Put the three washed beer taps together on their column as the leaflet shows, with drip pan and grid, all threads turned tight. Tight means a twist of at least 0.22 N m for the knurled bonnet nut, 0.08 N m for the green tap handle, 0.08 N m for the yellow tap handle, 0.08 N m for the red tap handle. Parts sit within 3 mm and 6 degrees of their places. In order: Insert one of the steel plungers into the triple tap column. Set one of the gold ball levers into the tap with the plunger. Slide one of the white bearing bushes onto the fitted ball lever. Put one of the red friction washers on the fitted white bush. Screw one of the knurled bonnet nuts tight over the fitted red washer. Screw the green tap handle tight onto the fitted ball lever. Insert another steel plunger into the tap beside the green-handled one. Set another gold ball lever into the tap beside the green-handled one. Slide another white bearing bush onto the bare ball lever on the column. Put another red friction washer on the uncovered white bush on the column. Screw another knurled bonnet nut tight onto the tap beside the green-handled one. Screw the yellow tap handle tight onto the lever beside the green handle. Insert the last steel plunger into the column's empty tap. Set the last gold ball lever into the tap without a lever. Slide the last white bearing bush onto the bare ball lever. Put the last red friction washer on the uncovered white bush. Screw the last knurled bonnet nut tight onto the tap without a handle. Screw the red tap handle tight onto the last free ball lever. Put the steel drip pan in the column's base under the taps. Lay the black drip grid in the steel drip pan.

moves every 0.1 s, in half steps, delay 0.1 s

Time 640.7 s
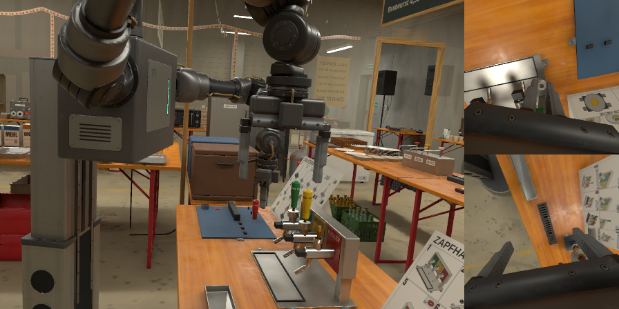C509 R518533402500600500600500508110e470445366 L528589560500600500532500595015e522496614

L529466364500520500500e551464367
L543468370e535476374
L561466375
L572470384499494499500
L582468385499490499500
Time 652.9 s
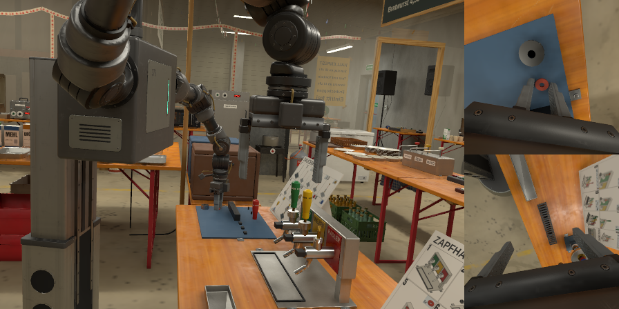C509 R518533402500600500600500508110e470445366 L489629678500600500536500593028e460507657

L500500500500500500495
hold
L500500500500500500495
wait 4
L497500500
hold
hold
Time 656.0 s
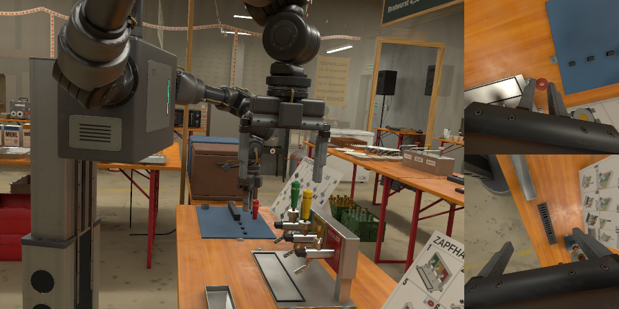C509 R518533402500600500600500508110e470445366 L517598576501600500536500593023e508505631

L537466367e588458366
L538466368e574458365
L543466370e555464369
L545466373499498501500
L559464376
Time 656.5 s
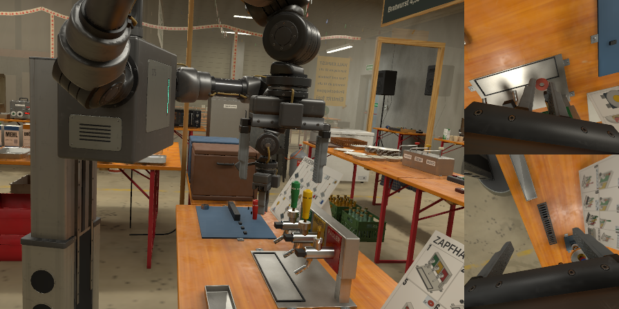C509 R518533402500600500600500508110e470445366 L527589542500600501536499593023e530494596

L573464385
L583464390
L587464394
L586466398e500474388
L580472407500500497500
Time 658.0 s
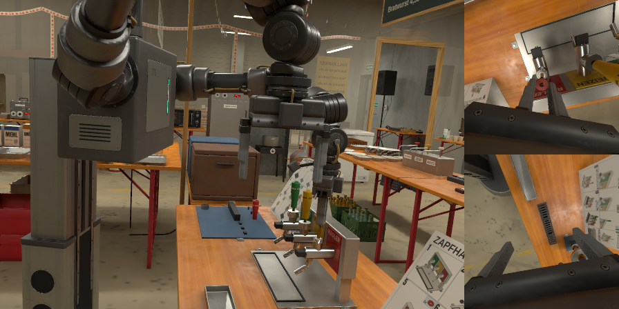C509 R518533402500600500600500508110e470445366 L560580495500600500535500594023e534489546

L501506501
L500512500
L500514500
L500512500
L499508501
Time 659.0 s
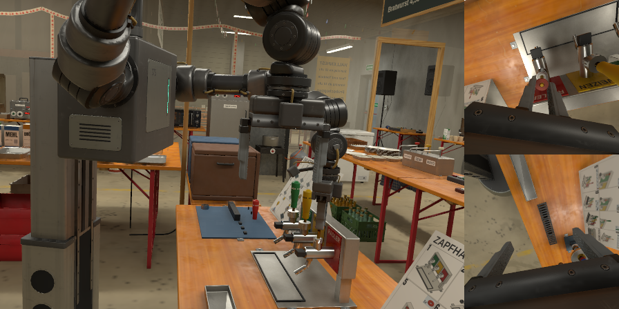C509 R518533402500600500600500508110e470445366 L560583495500600500535500594023e534492546

L500530500
L500534500
L500528500
L500516500500500500511
hold
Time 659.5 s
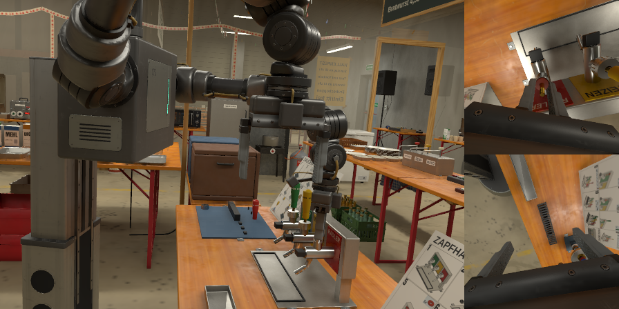C509 R518533402500600500600500508110e470445366 L560590495500600500535500594023e534496545

L499502501
hold
hold
hold
L500488500
L499474501
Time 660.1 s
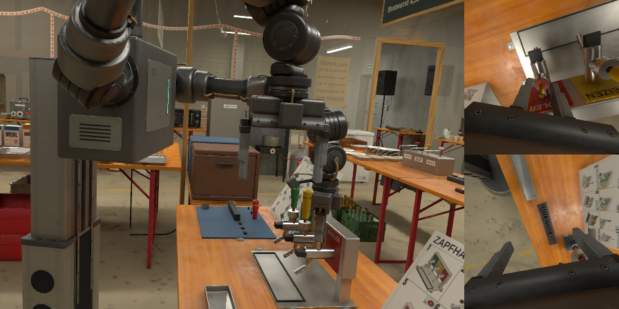C509 R518533402500600500600500508110e470445366 L560590495500600500535500594034e534497545

L493460507
L481454518499500499516e504460534
L455468539
L428484564
L407502582
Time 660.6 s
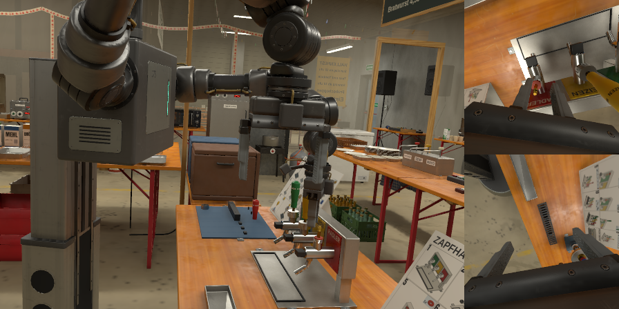C509 R518533402500600500600500508110e470446366 L553582501501600500535500594040e535490552

L396512594
L396518600e496512602
L403520604e491512599
L417524613e484516603
L429526624e475520614
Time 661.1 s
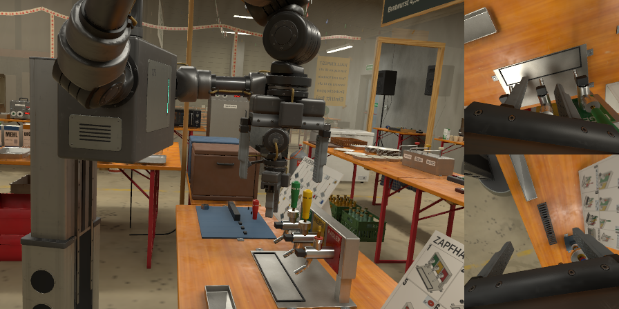C509 R518533402500600500600500508110e470445366 L528585526501600499535500594050e535492579

L442526631e466518622
L446528635
L447528634501502501500
L447528634
L449528633
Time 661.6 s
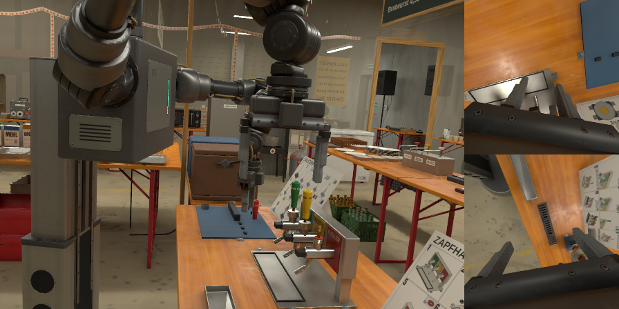C509 R518533402500600500600500508110e470445366 L513592560501600500536500593050e524498611

L449528633
L449526635
L449526635e350502612
L449526635e340498595
L450526634e335494578
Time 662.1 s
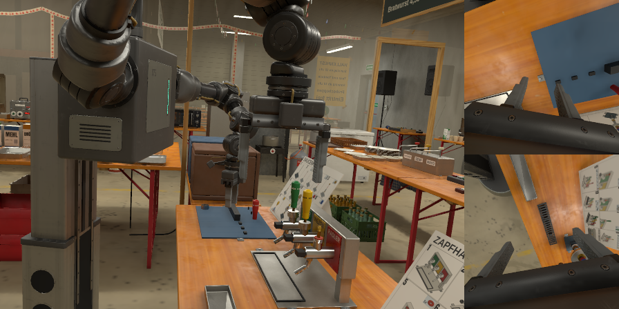C509 R518533402500600500600500508110e470445366 L500599595500600500536500593050e492502645

L451524636
L453522637500502500500
L456520637
L458518637
L460516639e402490504
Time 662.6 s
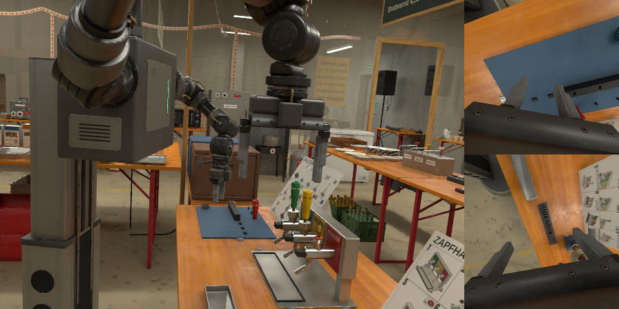C509 R518533402500600500600500508110e470445366 L488605630500600499536500593050e452499659

L458516637e424496500
L459518634e446496498
L457520636e468498497
L463522622e492498500
L470526599e510504502
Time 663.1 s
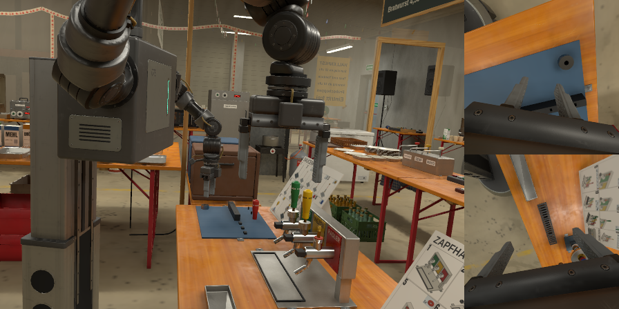C509 R518533402500600500600500508110e470445366 L477610665500600499536501593050e434498659

L482526563e521504502
L493520531
L498510507
hold
L499500499
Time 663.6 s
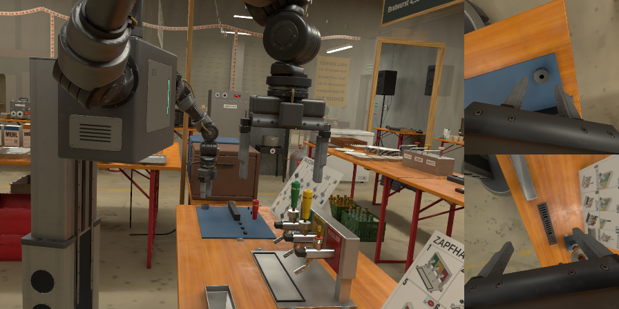C509 R518533402500600500600500508110e470445366 L474615677500600500536500593050e437498659

L500500500
L500502500
L501510501
L500520500
L500534500e540504501
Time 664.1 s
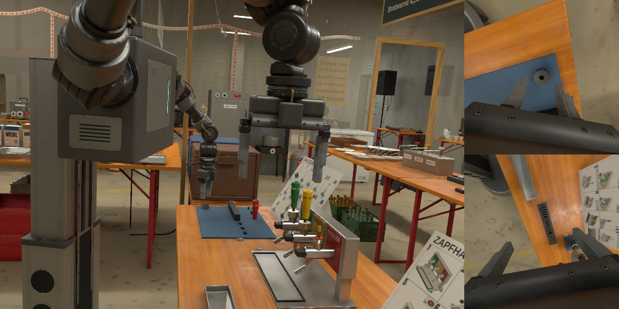C509 R518533402500600500600500508110e470445366 L474616677500600500536500593050e438498660

L500546500e555508500
L500548500e557514496
L500540500
L500524500
L499514499
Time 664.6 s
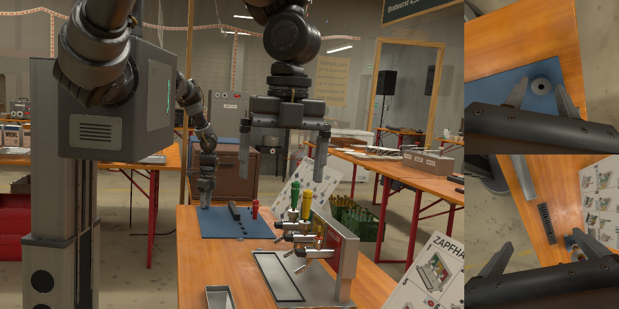C509 R518533402500600500600500508110e470445366 L474627677500600500536500593050e450501659

hold
hold
hold
L500500500500500500492
hold
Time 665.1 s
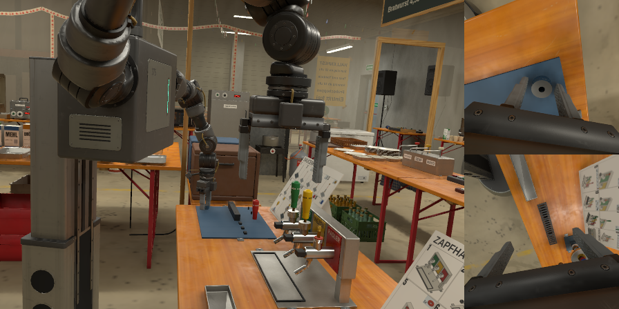C509 R518533402500600500600500508110e470445366 L474628677500600500536500593050e452502659

L500500500500500500492
L500500500500500500492
L500500500500500500492
hold
hold
L500500500500500500492
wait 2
L499490499
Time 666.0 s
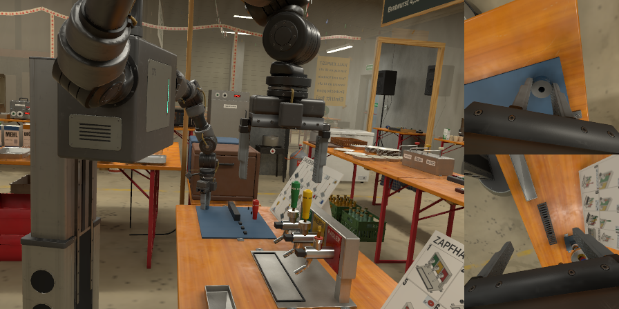C509 R518533402500600500600500508110e470445366 L474628677500600500536500593034e452502659

L500478494500502500500
Re500502500 L507466475500504500500e472478505
L517460448500508500500
L523462416501512501500
L536466389500514500500
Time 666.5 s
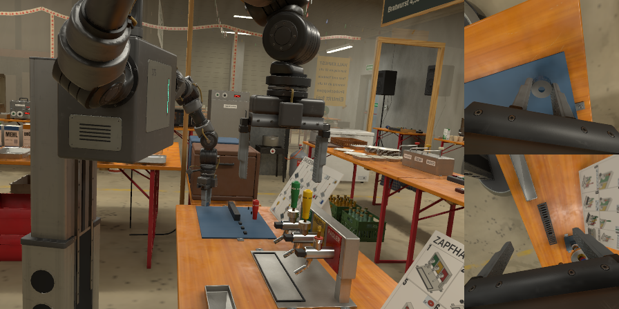C509 R518533402500600500600500508110e470445366 L475622672500600500539500592034e446498659

L540472373499516501500
L538474371499516501500
L538474371500518500500
L538474371500518500500
L538474371499516501500
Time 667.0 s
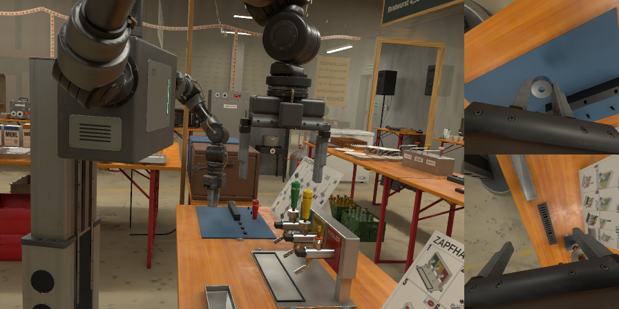C509 R518533402500600500600500508110e470445366 L485614641500600501552499585034e449498659

L540474370499516501500
L541474371499512501500e603532475
L543472373500508500500e617532464
L544470371e635528448
L541470371499500501500e644518429
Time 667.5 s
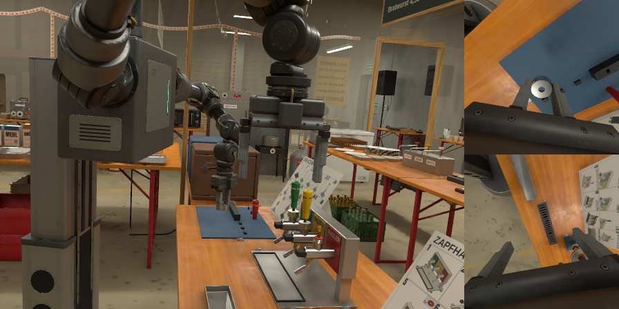C509 R518533402500600500600500508110e470445366 L496607607500600500562500579034e472506654

L545468373500498500500e650508412
L545468373500496500500e645500395
L544468371e641478379
L544468371499496501500e628462367
L544468374e607458362
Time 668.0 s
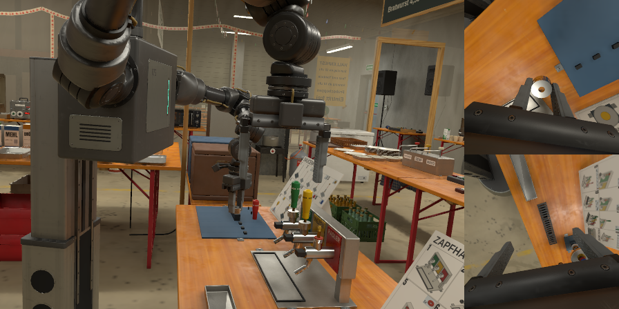C509 R518533402500600500600500508110e470445366 L507599574501600500561500579034e509507630

L545468376500496500500e588452360
L551466379500494500500e568454368
L559466382500490500500
L569464389500486500500
L579464397499480499500
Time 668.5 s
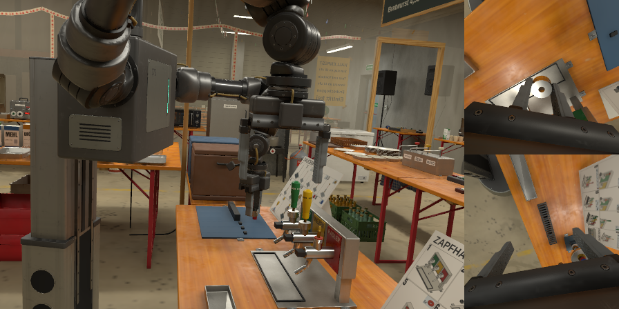C509 R518533402500600500600500508110e470445366 L520591542500600501557500582034e531496595

L584462400499478499500
L587462403499476499500
L588462401499476499500e509472407
L587464403500476500500
L584466405500478500500
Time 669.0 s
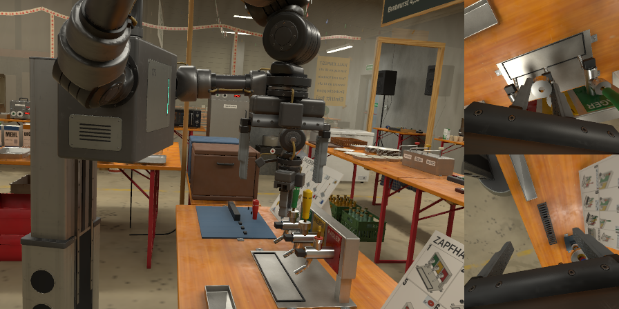C509 R518533402500600500600500508110e470445366 L541581516500600500539500592034e535489571

L575472413499480499500
L556490437500484497500
L538508459500490497500
L518518484
L506518497
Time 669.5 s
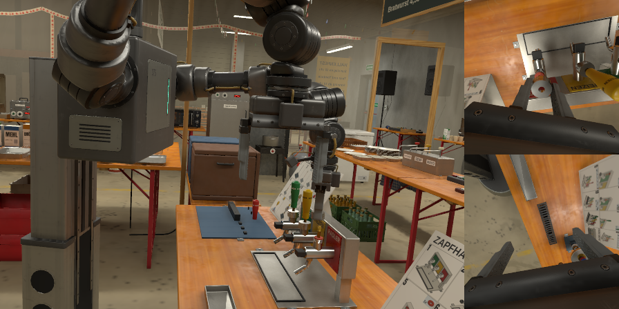C509 R518533402500600500600500508110e470445366 L558577496499600501524500597034e534488548

hold
L500504503
hold
hold
L500506500
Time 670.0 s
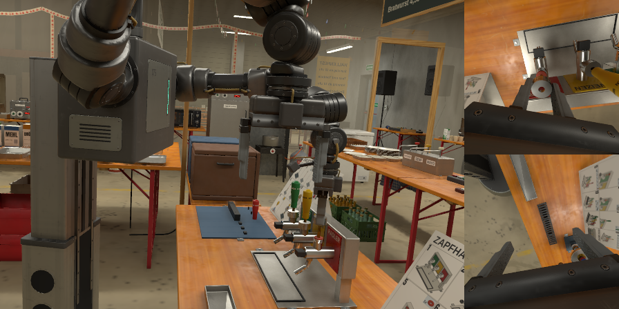C509 R518533402500600500600500508110e470445366 L559579496500600500524500597034e534490547

L501514501
L500526503
L499538501
L499544499
L500540500
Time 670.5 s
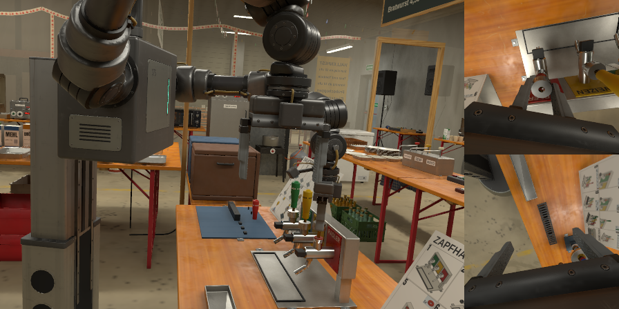C509 R518533402500600500600500508110e470445366 L559584496500600500524500597034e534494546

L500528500e497516497
L500516500e497504497
L500506500
hold
hold
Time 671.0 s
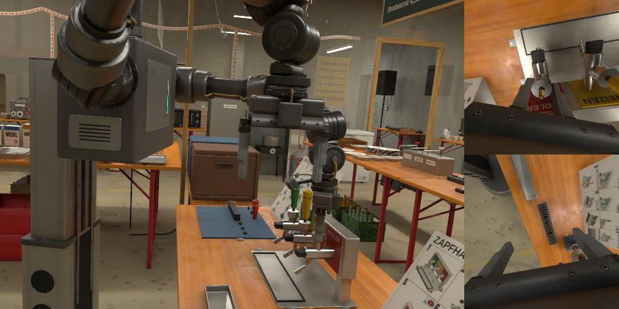C509 R518533402500600500600500508110e470445366 L559591496500600500524500597034e534497545

L500504500500548500500
L500504500500598500500
L500504500500624500500e499470490
L500504500500628500500
L500504500500628500500
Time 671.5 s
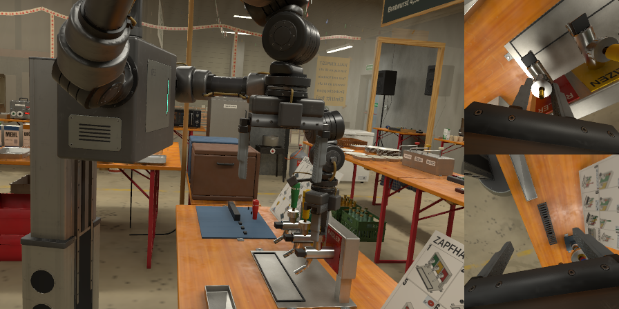C509 R518533402500600500600500508110e470446366 L559591496500600500570500571034e533494544

L500504500500626500500
L500504500500626500500e497486491
L500504500500626500500e499496496
L501504501500626500500e500504500
L501504501501626499500e500504500
